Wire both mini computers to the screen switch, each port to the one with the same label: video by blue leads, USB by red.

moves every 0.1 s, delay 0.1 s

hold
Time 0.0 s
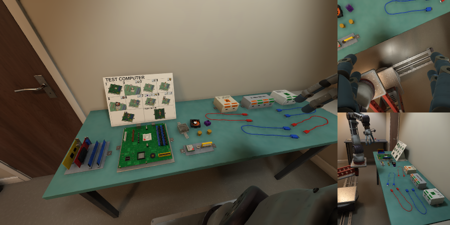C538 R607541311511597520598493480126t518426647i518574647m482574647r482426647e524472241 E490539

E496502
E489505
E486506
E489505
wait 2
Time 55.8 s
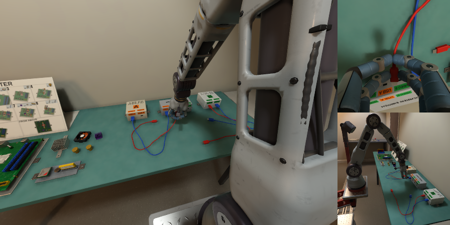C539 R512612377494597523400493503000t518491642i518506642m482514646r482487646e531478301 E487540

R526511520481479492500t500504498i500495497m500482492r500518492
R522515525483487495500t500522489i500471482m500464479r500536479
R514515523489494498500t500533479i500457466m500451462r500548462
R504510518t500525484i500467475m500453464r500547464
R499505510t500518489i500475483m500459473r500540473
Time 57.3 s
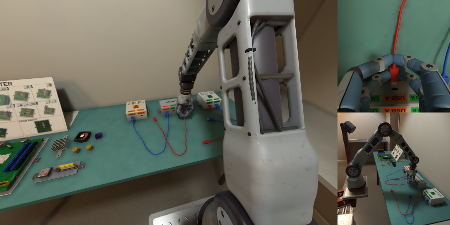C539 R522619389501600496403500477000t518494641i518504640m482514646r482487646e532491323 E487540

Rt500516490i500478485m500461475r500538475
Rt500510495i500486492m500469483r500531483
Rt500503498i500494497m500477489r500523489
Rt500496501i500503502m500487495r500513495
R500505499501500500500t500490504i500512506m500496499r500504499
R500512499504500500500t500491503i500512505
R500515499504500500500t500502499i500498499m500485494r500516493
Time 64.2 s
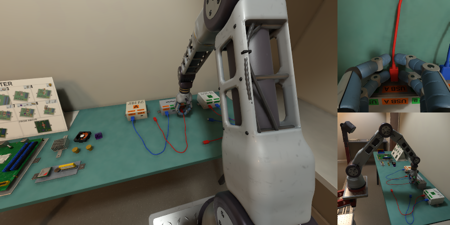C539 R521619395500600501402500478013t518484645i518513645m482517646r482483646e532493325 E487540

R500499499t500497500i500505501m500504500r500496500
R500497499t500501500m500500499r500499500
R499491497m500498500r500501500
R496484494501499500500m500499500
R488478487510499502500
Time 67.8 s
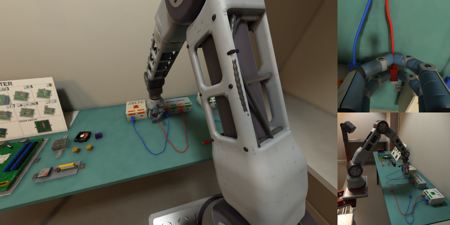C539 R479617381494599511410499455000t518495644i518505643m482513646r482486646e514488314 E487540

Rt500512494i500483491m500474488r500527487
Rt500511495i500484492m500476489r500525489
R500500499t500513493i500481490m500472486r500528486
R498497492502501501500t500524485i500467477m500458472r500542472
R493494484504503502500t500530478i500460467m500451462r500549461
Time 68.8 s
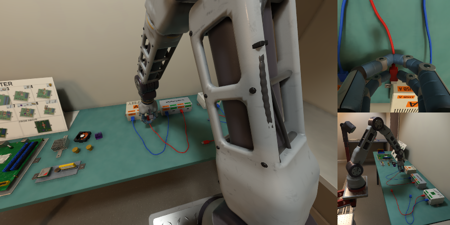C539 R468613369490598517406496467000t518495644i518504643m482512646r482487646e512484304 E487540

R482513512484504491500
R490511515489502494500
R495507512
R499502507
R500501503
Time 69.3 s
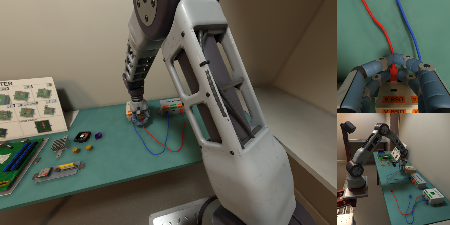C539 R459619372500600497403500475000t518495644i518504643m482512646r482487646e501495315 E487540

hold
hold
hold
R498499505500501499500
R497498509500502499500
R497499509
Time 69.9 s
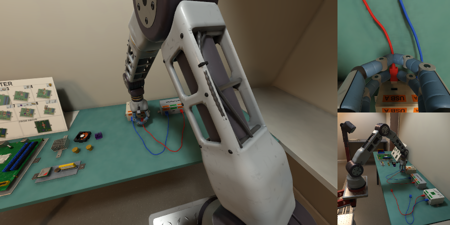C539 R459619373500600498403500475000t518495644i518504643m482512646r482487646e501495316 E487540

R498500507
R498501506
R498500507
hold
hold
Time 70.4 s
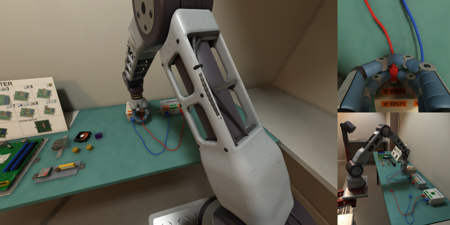C539 R458619378501600497403501477000t518495644i518504643m482512646r482487646e500498318 E487540

hold
hold
R499500506
R498499509
R497499511
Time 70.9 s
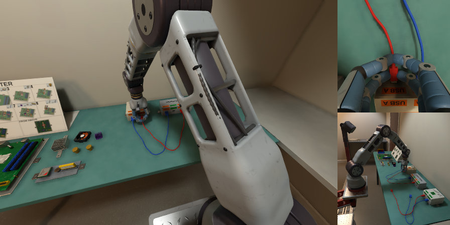C539 R458619378501600497403501477000t518495644i518504643m482512646r482487646e500498319 E487540

R497500511
hold
hold
hold
R500499502
R501499498
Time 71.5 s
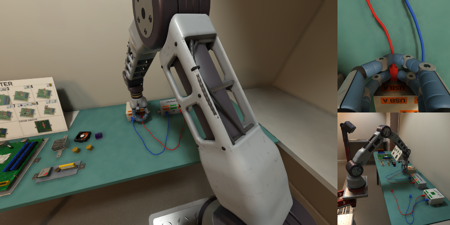C539 R458619379502600496403501477000t518495644i518504643m482512646r482487646e500499320 E487540

hold
R500499499
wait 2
R500499501t500526482i500464472m500455467r500546466
R500499502t500511493i500482489m500473485r500528485
Rt500491501i500507501m500499498r500502498
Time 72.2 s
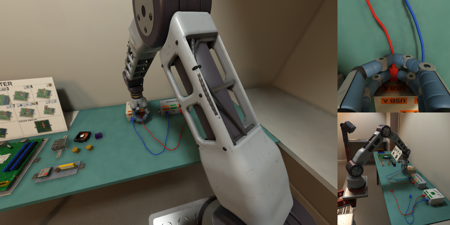C539 R458619379501600497403500477000t518495644i518504643m482513646r482487646e500498319 E487540

Rt500484502i500517503m500509500r500492500
Rm500510500r500491500
R500500500m500509501r500491500
R500500498i500506501m500504500r500496500
R501498498m500500501
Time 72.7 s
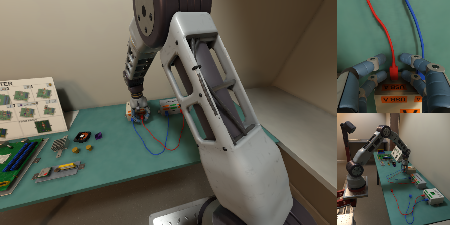C539 R458619379501600497403500477024t518479646i518520646m482523647r482478646e500498319 E487540

R504492498m500499500r500501500
R510485497m500499500
R526480495502500501500
R543480494504501502500t500497500i500503500m500502500r500498500
R552484494508506504500t500496500i500504500m500503500r500497500
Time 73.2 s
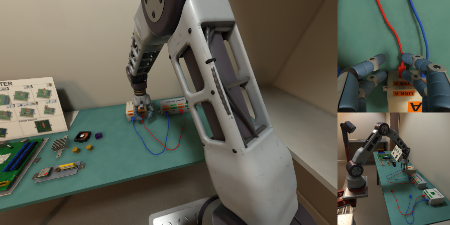C539 R466612378500600500403500477026t518479646i518521646m482522647r482478646e505493315 E487540

R553490495512512506500
R551493496514518508500
R548496497514523509500
R546498498512526508500
R545498498509527508500
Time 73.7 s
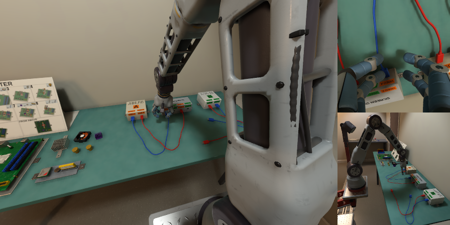C539 R492608376490597523401489506034t518475646i518525646m482525647r482475646e523480302 E487540

R544499499505529508500
R543499500501530507500
R542500501499531507500
R542500500498531507500
R541501501498531507500
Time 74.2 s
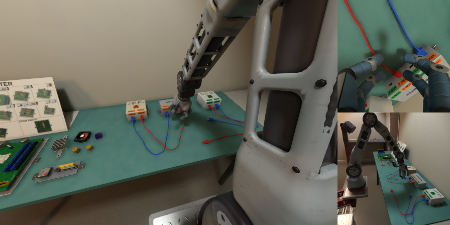C539 R516607377493594533421474555034t518475646i518525646m482525647r482475646e533476296 E487540

R541501501499531507500
R542502501499531506500
R543501501499531506500
R544502502499530505500
R545502503499530505500
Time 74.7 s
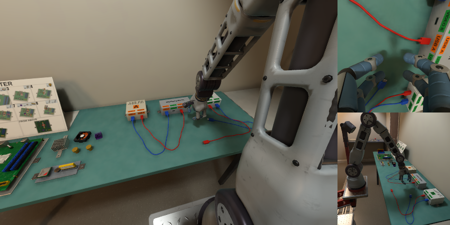C539 R538607377499594533467468589034t518475646i518525646m482525647r482475646e540475296 E487540

R547504503499529504500
R549505503499527503500
R549506504500522503500
R546507505500516503500
R533508504500508501500
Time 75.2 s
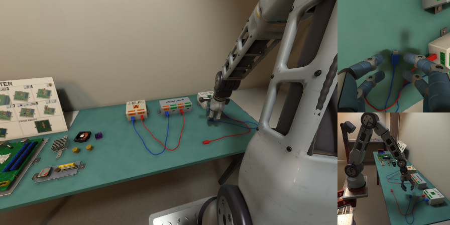C539 R564610379507595530514469594034t518475646i518525646m482525647r482475646e548477300 E487540

R520507503
R509504502
hold
hold
hold
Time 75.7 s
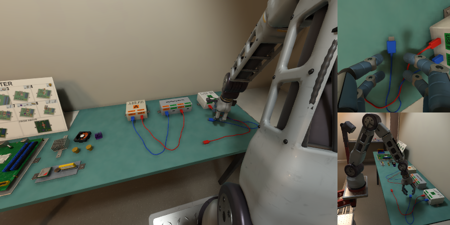C539 R572612381508595530518469593034t518475646i518525646m482525647r482475646e553479303 E487540

hold
R500506503497500501500
R500511506493501502500
R500516509486501504500
R501517509481500505500
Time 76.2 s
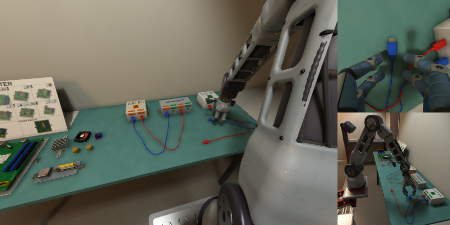C539 R571616382506597523519476595034t518475646i518525646m482525647r482475646e554481307 E487540

R501520508482500505500
R501519505488500504500t500501500i500499500m500498500r500501500
R500516502494500502500t500504500i500495500m500495500r500505500
R500510500t500508500i500492500m500491500r500508500
R500505500t500510500i500489500m500489500r500511500
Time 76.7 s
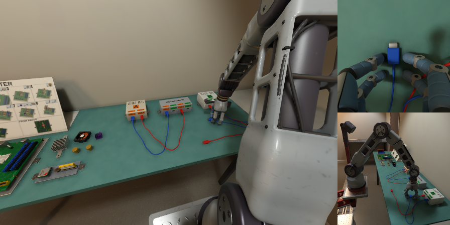C539 R571625384500600500520500598029t518477646i518523646m482522647r482477646e557491322 E487540

R500502500t500509500i500494500m500495500r500505500
R500498499t500504500i500495500m500495500r500505500
R500494499501500500500t500506498i500490497m500492497r500508497
R500487499505500499500t500519491i500470485m500473486r500527486
R499481499509500498500t500530482i500457471m500460473r500539473
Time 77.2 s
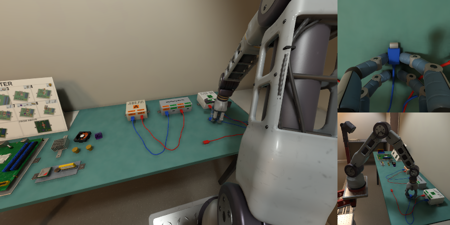C539 R572624384500600501520499598017t518484647i518518647m482513646r482486646e557491321 E487540

R499481498509500497500i500458472m500468478r500531478
R500486499507500498500t501529484i500460475m500471481r500529482
R500492500t501528485i500461476m500473482r500528483
Rt500527485r500527483
Ri500461477m500473483
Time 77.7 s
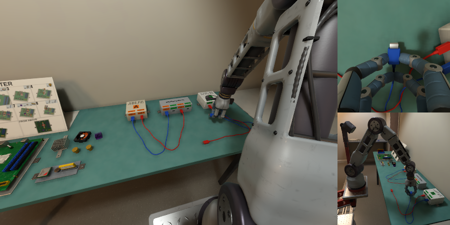C539 R572616384503599513520486597014t519486646i518516646m482505642r482495642e555484313 E487540

Rt500526486i500462478m500474484r500526484
hold
R498500500501501500500t500529483i500458473m500470479r500530479
R490496500502503500500t500534478i500452465m500464471r500536472
R480492499505505500500t500535477i500451463m500463470r500537470
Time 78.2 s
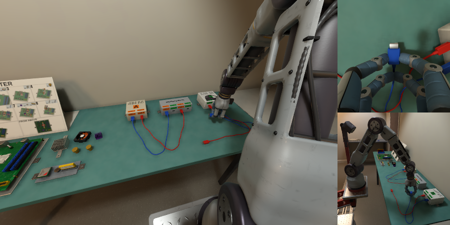C539 R571616384503599514521485597014t518486646i518516646m482505642r482495642e555484312 E487540

R467491496510512502500
R457491494515520504500
R453493493513526508500
R453494494508528511500
R455497495503530513500
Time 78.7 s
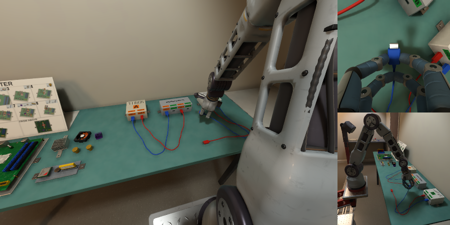C539 R553612382503595530547472584013t518486645i518516646m482505642r482495642e546479303 E487540

R454499495500531514500
R454501496497530514500
R454502498493529512500
R455505502484526507500
R457508505477522503500
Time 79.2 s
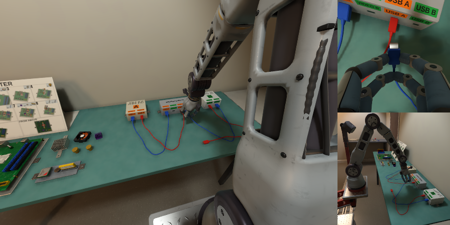C539 R526612380498597525590491542013t518486646i518516646m482505642r482495642e537478302 E487540

R462513511478515499500
R468516515483508498500
R479514516491503499500
R490509514497501500500
R497504508
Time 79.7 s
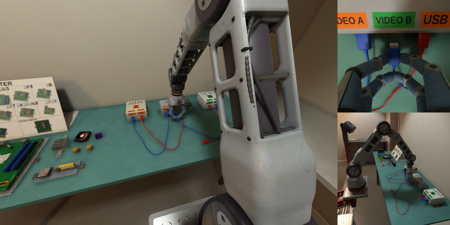C539 R510619385502600496597499525013t518486646i518516646m482505642r482496642e526490320 E487540

hold
hold
hold
R501500503
R500500506501500500500
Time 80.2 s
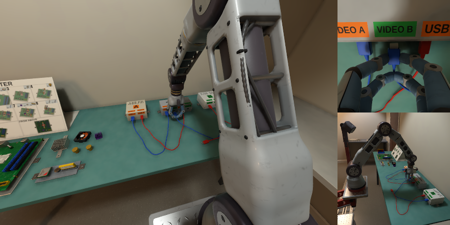C539 R509619387501600496597500525013t518486646i518516646m482505642r482496642e526491322 E487540

R500500507
R499500506
R499500507
R498500507
hold
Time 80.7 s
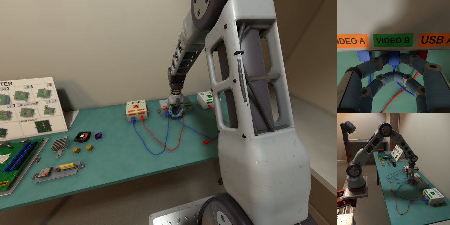C539 R509619390501600497597499525013t518486646i518516646m482505642r482496642e526492324 E487540

hold
hold
R499500506
R498500509
R498499510
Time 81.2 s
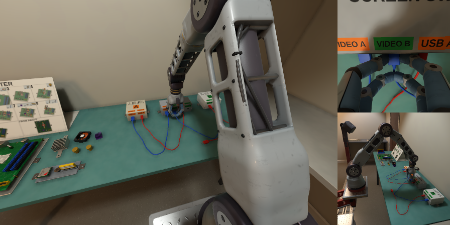C539 R509620391502600496597499525013t517486645i518516646m482505642r482496642e525493324 E487540

R497499511
hold
hold
R500500503
R501500499
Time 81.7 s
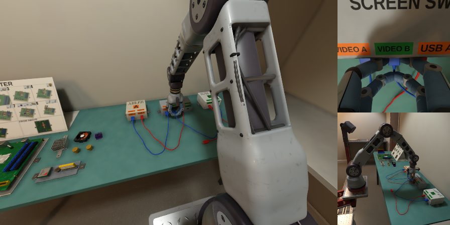C539 R508620392502600496597499525013t517486645i518516646m482505642r482496642e525494325 E487540

R501500498
hold
hold
R500500501t500532480i500454468m500466474r500533475
R500500502t500517492i500472486m500484491r500515491
Rt500498499i500497498m500509502r500491502
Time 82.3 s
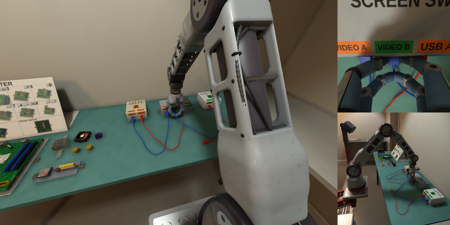C539 R509619391501600497597499525013t518486646i518516646m482505642r482496642e525493324 E487540

Rt500491501i500507500m500519504r500481504
R500500501t501490501i500509501m500518504
R500500500t501491501i500509501r500487503
R500499499t500497500i500504501
R500497498t500501500
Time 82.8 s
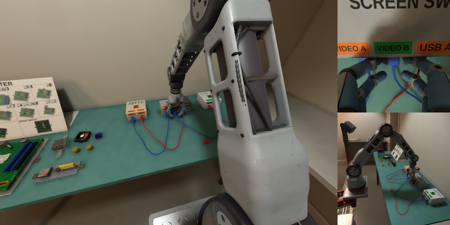C539 R509619392501600497597499525033t519475647i518524647m482522647r482478646e525493325 E487540

R502491496i500499500
R505485492501499500500
R514479481506497501500
R522478471512493502500i500498500m500499500r500501500
R525482467517485502500i500499500r500501500
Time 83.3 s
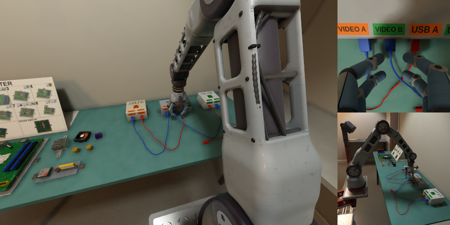C540 R512614387501600500596499527031t519477647i518524647m482523647r482477647e528488318 E487540

R524490469518478501500r500501500
R524494471516473497500r500499500
R523497473513470494500r500499500
R522498474507469491500m500501500
R523498475502468489500
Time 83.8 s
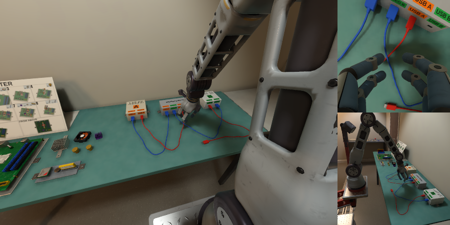C539 R526607371496595530574483565030t519477647i518523647m482522647r482477647e537475294 E487540

R522499476499467489500
R522500477498468489500
R522501477496468489500
R523502477494467489500
R524503477491468490500
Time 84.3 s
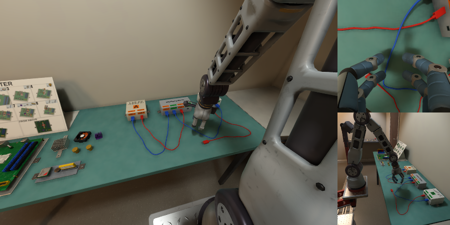C539 R538607358498597525520475595030t519477647i518523647m482523647r482477647e541472284 E487540

R525504476490470492500
R526506475491472494500
R526508475494476495500
R520510481497486497500
R512510489499495499500
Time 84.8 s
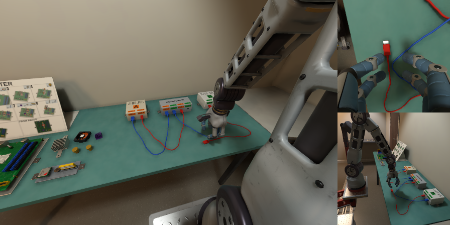C539 R550610346501599513472488595030t519477647i518523647m482523647r482477647e544471282 E487540

R506507495
hold
hold
hold
R508500503501500499500t500503500i500496500m500496500r500503500
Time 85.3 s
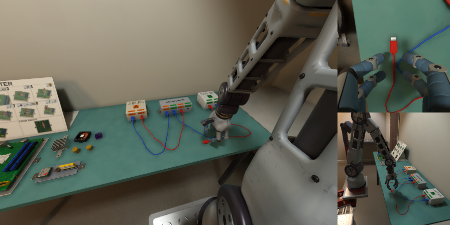C539 R554613343501599512468489594030t519477647i518523647m482523647r482477647e546471283 E487540

R518501506503501498500t500504499i500494498m500494498r500505498
R531501509506503497500t500514495i500479492m500479492r500521492
R538501510509503496500t500502500i500499500m500498500r500502500
R533500509507502496500t500505499i500493499m500493499r500507499
R522500506504501498500t500495503i500509504m500509504r500492504
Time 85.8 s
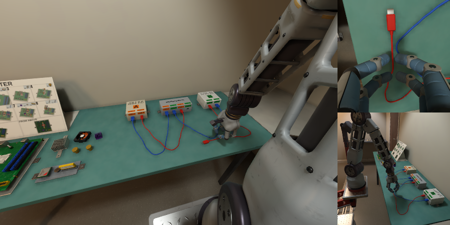C539 R567613347506598521471482594011t519485645i518512644m482512644r482488644e549472284 E487540

R511500503
Rr500494502
R500500500500500499500
hold
R500500500
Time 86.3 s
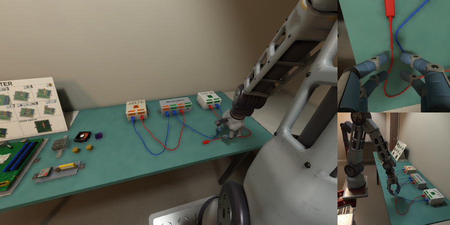C539 R571613348508597523471480593020t519482647i518518647m482519646r482482646e551472285 E487540

R501501501
R502505504498501501500
R503509507494501502500
R503515507489500504500
R503519506485500505500
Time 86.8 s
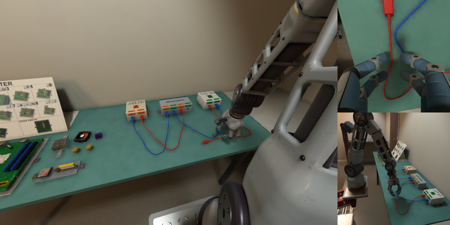C539 R572616350506598517472485595021t519481647i518519647m482519646r482481646e552473289 E487540

R502521504486500505500
R501520503491500503500t500502500i500498500m500499500r500501500
R501516501496500502500t500505500i500495500m500495500r500504500
R500511500t500505500
Rt500505500i500501500m500495500r500505500
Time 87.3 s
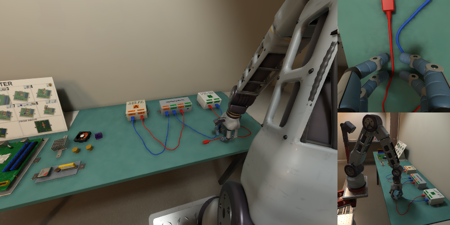C539 R573625351500600500472500596018t519483647i518517646m482518647r482482646e558480305 E487540

R500505499t500505500m500495500r500505500
R500505498499500499500t500505500i500502501m500495500
R500505499t500505500i500502501r500504500
Rt500505500i500502501m500496500r500504500
Rt500505500m500496500r500504500
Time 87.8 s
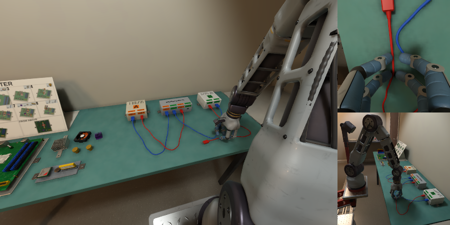C539 R573625352499600500472500596009t519492647i518517645m482510646r482489646e558481305 E487540

Rt500505500i500503501m500496500r500504500
Rt500505500m500496500r500504500
R502505501t500505500m500496500r500504500
R506505505m500496500r500504500
R512504511i500503502m500495500r500505500
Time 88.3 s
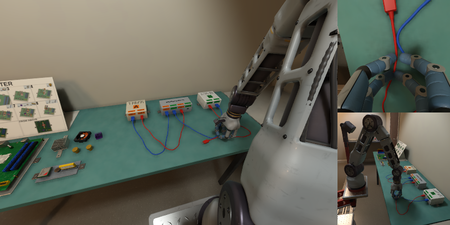C539 R573625352499600500472500596002t519499647i518518645m482506646r482493646e558481305 E487540

R518504517m500495500
R522504520m500501500r500505500
R525504520i500502501m500498499
R526504519t500509495i500489496m500486493r500514493
R525503517t500518489i500475489m500471483r500527483
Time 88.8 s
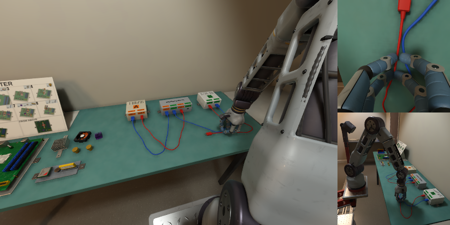C539 R583625361500600500472500596001t519500647i518518646m482506647r482495647e562484310 E487540

R522503514t500525482i500464479m500460471r500537471
R516503510i500467481r500537472
R510503506t500520485i500469482m500463473r500535474
R505502503t500508493i500478491m500477486r500522486
Rt500490500i500493499m500498496r500501496
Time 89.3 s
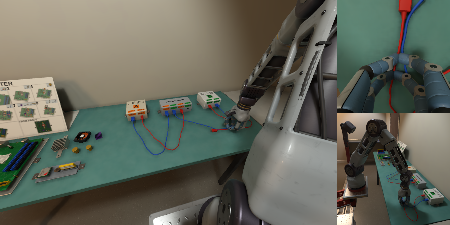C539 R592625366500600500472500596000t519504644i518514644m482505646r482495647e567487313 E487540

Rt500482502i500501502m500510500r500490500
Rt500482503m500512501r500489501
R500501500t500484503m500512502r500489502
Ri500504502
Ri500503501r500495501
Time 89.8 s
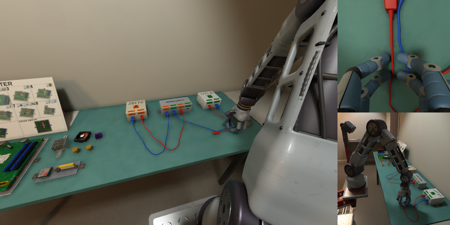C539 R592625366500600500472500596013t519484646i518513646m482514646r482486646e568487313 E487540

R499500500t500493501i500507501m500508501r500493501
R499494500t500490500i500512501m500512501r500489501
R495486497502499499500t500490500i500513501m500513501r500488501
R488476492505498498500t500498500i500506500m500505500r500496500
R480473486508495497500t500503500i500501500m500499500r500501500
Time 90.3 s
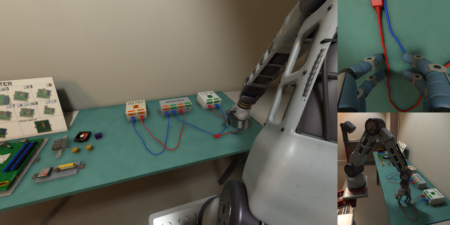C539 R590621365501600502471499596036t519472647i518525647m482527647r482474647e566486311 E487540

R473477481511492496500i500498500m500496500
R470483479513491495500t500503500
R470489479512491495500
R474494482509493496500
R481500488505495498500
